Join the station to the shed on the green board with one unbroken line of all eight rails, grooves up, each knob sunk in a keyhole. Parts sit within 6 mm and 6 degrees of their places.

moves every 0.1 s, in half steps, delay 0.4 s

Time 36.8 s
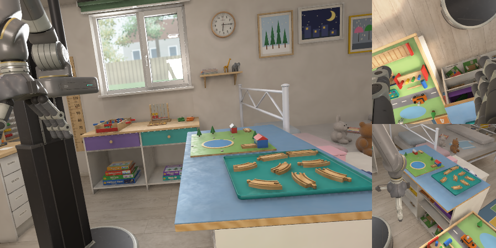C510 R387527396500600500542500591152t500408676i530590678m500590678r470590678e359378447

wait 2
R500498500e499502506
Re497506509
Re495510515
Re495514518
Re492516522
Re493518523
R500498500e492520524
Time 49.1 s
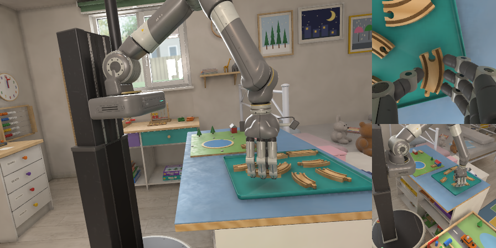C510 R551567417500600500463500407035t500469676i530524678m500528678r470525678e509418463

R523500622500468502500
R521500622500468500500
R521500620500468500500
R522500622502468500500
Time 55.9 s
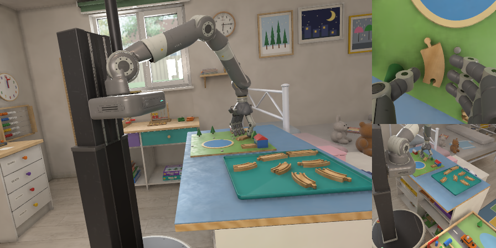C510 R570577561500600500448500586050t500462676i530536678m500535678r470535678e518443508

hold
hold
Rt500505500i500496500m500496500r500495500
hold
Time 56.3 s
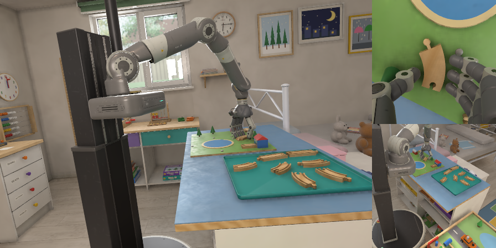C510 R570579562500600500448500586050t500462676i530536678m500535678r470535678e519444508

Ri500496500m500495500
Rt500505500i500496500m500496500r500496500
R498504500t500505500i500496500m500496500r500496500
Rt500505500i500496500m500496500r500496500
Rt500505500i500496500m500496500r500496500
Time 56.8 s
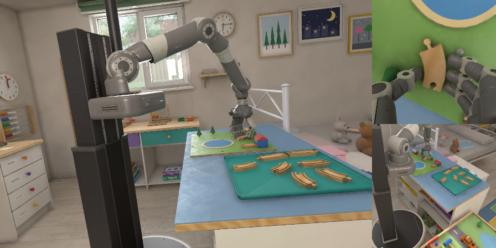C510 R570579561500600500448500586043t500465676i530532678m500532678r470531678e519444508

Rt500501500i500496500m500501500r500496500
Ri500496500m500501500r500496500
Ri500496500r500501500
Rt500504499i500501500m500498500r500499500
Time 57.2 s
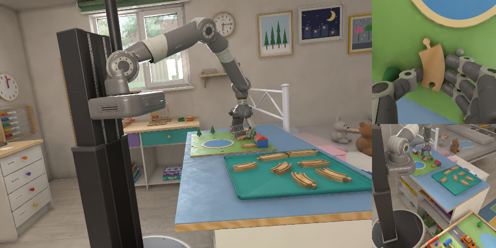C510 R570579561500600500448501586038t500469676i530527678m500529678r470526678e519444508

Rt500508498i500499499m500496499r500498499
Rt500512497i500497499m500495499r500495499
Rm500495499
R498500498t500510497i500496499r500495499
R498490498
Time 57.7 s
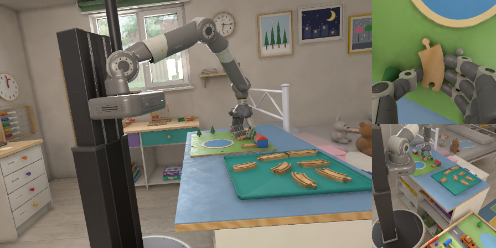C510 R570579562500600500448500586037t500469676i530526678m500529678r470526678e519444508

R497474496i500495499
R498454492
R494436479500502500500
R486424460500504502500
R477428433500504502500
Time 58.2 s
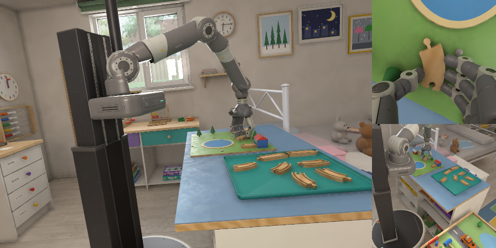C510 R570577561500600500448500586035t500471676i530526678m500529678r470525678e518442508

R465450405500506500500
R460474388500508500500
R457490380498508502500
R456498378498508502500
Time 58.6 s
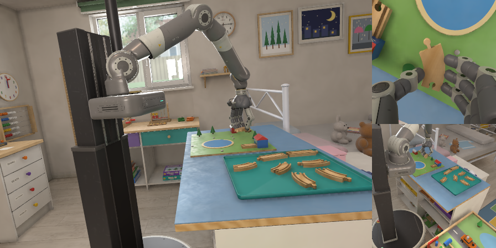C510 R567562552500600500450500587035t500471676i530526678m500529678r470525678e513428499

R456500378498508502500
R456500378500508502500
R458500378500508502500
R458500378498508500500
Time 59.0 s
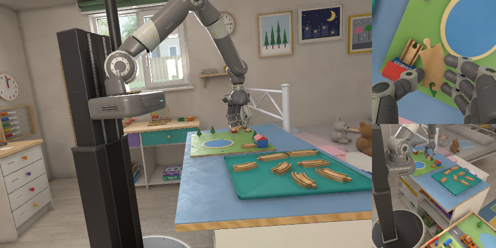C510 R558558526501600500455500589035t500471676i530526678m500529678r470525678e507415485

R456500378498508500500
R456500378498508502500
R456500378500508502500
R457500380500508500500e465482448
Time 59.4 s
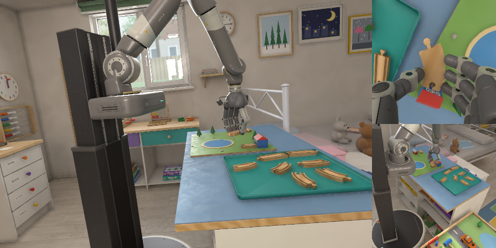C510 R548558499500600500461500592035t500471676i530526678m500529678r470525678e500407471

R457498380498508500500
R458498380498508500500
R458500378498508500500
R457508380500508502500
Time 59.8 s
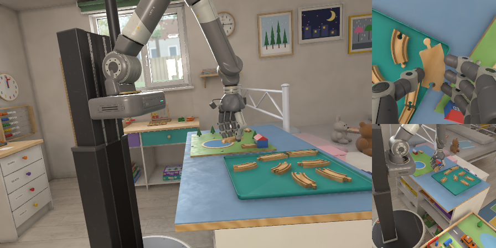C510 R538558472500600501467499594035t500471676i530526678m500529678r470525678e492402457

R457518384500508502500
R465534401498506500500
R477550431498504500500
R489550461
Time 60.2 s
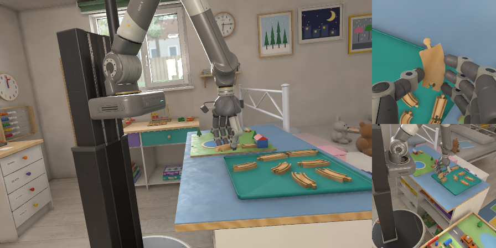C510 R529559445500600501472499596035t500471676i530526678m500529678r470525678e484401443

R495540485
R499524496
hold
hold
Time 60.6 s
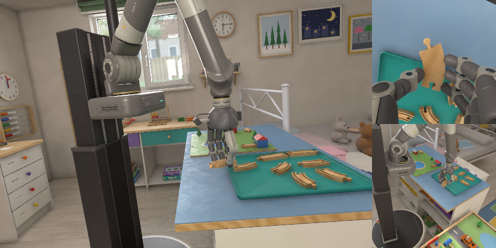C510 R523568429499600501476499597035t500471676i530526678m500529678r470525678e486407432

hold
hold
R500504502500504488500
R502508502500508478500
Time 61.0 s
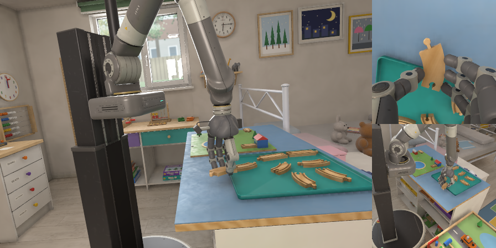C510 R523571428500600500476500597035t500471676i530526678m500529678r470525678e489409432

R502512502499508474500t500508498m500494499r500494498
R504516501499504474500
R502518502500500478500
R500516500501500485500
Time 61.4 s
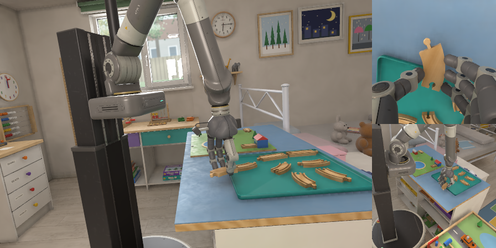C510 R523572428508600500479502598035t500471676i530526678m500529678r470525678e489409433

R500514500500500492500
R500512500
R500508502
hold
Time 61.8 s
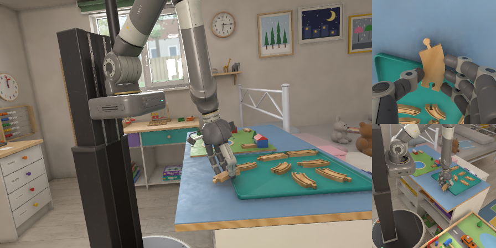C510 R524576428524597500481505598035t500470676i530526678m500529678r470525678e492411434

hold
Rt500505499i500498499m500498499r500498499
Rt500501500i500499500m500499500r500499500
Rt500498500i500502500m500501500r500501500
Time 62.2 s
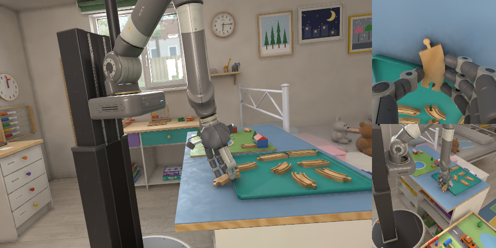C510 R524578428525597500481505598035t500470676i530526678m500529678r470525678e494413435

Rt500497500i500503500m500503500r500503500
Rt500496500i500504500m500504500r500504500
Rt500493500i500507500m500506500r500508500
Rt500493500i500506500m500504500r500507500
Rt500494500i500505500r500505500
Rt500496500
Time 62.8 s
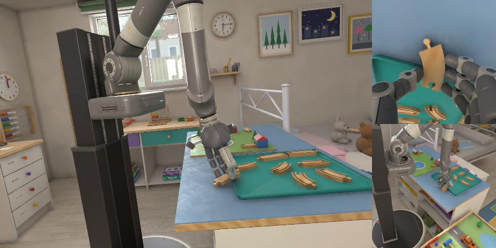C510 R524578428525597499481505598040t500468676i530528678m500531678r470527678e494413435

hold
Rt500500499r500501500
Rt500501500
Rt500502500
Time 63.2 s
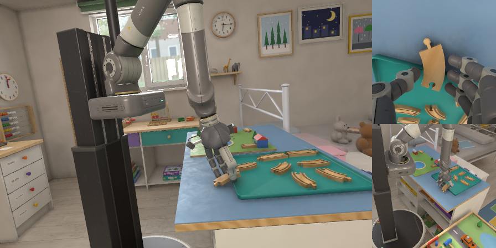C510 R524578428525597500481505598052t500461676i530535678m500535678r470535678e494413435

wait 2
R494498499t500501500
R492496500498500498500
R504494501502508498500
R519494504506520499500
R527496501506526501500
R525498503506526501500
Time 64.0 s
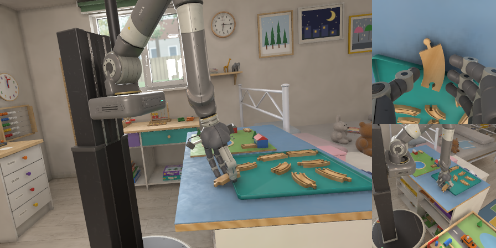C510 R524577428525597499481506598050t500462676i530535678m500535678r470535678e494412436

R519502502506518501500
R510506500504510499500
R506508499
hold
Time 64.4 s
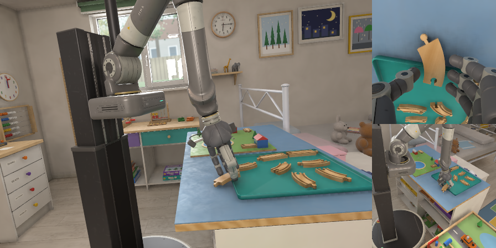C510 R528576429526597499496502600050t500462676i530536678m500536678r470535678e494412435

R500502500
hold
hold
hold
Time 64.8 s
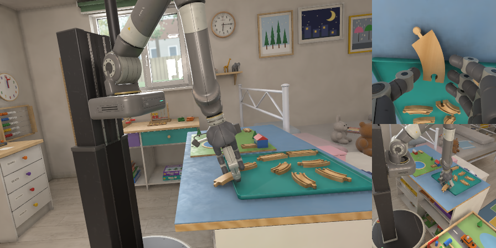C510 R530578429526597499503500600050t500462676i530536678m500536678r470535678e495414434

Rt500501500m500499500
hold
hold
Rt500501500m500499500
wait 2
Rt500501500m500499500
hold
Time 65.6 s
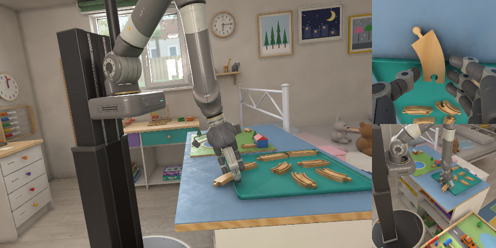C510 R530578429526597499503500600046t500464676i530536678m500533678r470535678e495414434

hold
Rt500501500m500499500
hold
hold
Rt500501500m500499500
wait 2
Rt500501500m500499500
hold
R502498500500500510500
R504492499501500526500t500501500m500499500
R506488499501500538500
R504480499501500536500e507500513
R500470500500500520500t500501500m500499500
R494458501499498506500
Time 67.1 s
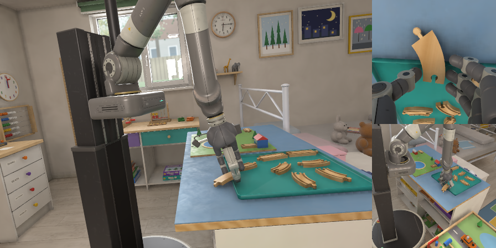C510 R530577429520598499503500600043t500465676i530536678m500532678r470535678e495413434

R485446497500492502500
R478444494502480500500t500501500m500499500
R470456494500462500500
R464474493500452500500
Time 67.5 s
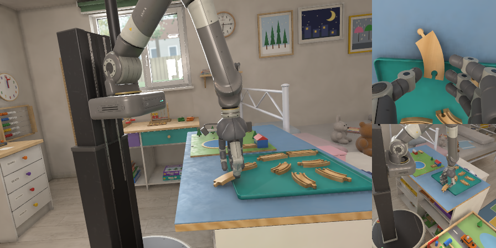C510 R530572429500600500502500600042t500466676i530536678m500531678r470535678e493410437

R466496492500462502500t500501500m500499500
R468510492500478502500
R470516492
R468514490500498500500t500501500m500499500
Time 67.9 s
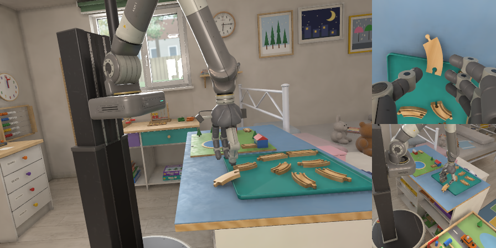C510 R524561428500600500481500598040t500467676i530536678m500530678r470535678e481403436

R465512486
R463512487
R463514487t500501500m500499500
R465516486
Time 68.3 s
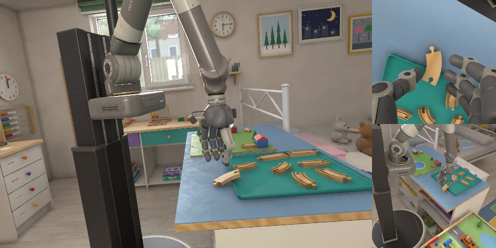C510 R517563426500600500466500594039t500467676i530536678m500529678r470535678e479403433

R465522488
R467528488t500501500m500499500
R469530490
R472532491m500499500
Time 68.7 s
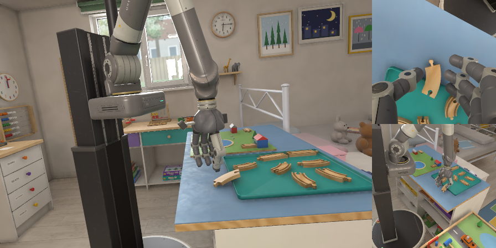C510 R509566423500600500466500594037t500468676i530536678m500528678r470535678e478404430

R476532492t500501500m500499500
R480530494
R484524493m500499500
R489520494t500501500
